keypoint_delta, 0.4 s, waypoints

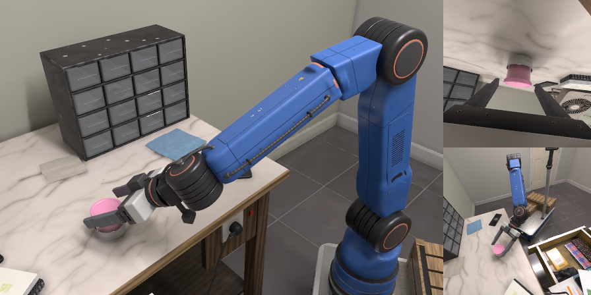R -272 615 682, -80 52 32, -37 0 -93, 100. Camera 1451, 0 55 83, 100 1 0

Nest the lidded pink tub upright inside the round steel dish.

R541452484
